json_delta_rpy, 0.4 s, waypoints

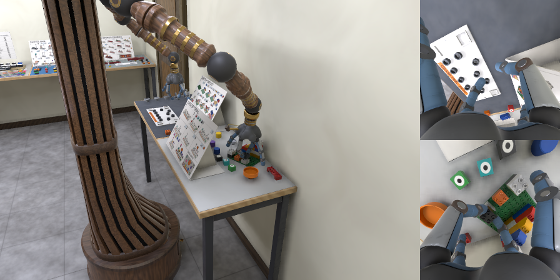R 603 -298 60, -5 10 -99, 91 42 0, 24, tips 0 -22 177, 115 0 177, 0 22 177, -115 0 177. L 484 552 119, 0 0 -100, 92 38 0, 40, tips 0 30 179, 146 0 157, 0 -30 178, -146 0 157. Base. Camera -114 -1546 864, 34 82 -45, 92 -38 0

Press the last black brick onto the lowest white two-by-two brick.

{"right": {"position": {"x": 0.2, "y": -0.1, "z": -6.6}, "rotation": {"roll": -0.7, "pitch": 0.4, "yaw": -0.5}, "grip": 0.05, "thumb": {"thumb_x": 0.0, "thumb_y": 28.4, "thumb_z": -18.5}, "index": {"index_x": -0.3, "index_y": 0.0, "index_z": 0.2}, "middle": {"middle_x": 0.5, "middle_y": -41.0, "middle_z": -30.0}, "ring": {"ring_x": 0.1, "ring_y": 0.0, "ring_z": 0.1}}, "left": {"position": {"x": -0.3, "y": 0.1, "z": -0.2}, "rotation": {"roll": -0.3, "pitch": -0.2, "yaw": 0.5}, "thumb": {"thumb_x": 0.0, "thumb_y": -0.2, "thumb_z": -0.2}, "index": {"index_x": -0.8, "index_y": 0.0, "index_z": 0.4}, "middle": {"middle_x": 0.0, "middle_y": -0.3, "middle_z": 0.1}, "ring": {"ring_x": 0.3, "ring_y": 0.0, "ring_z": 0.6}}, "base": {"forward": 0.0, "left": -0.1, "turn_left": 0.0}}
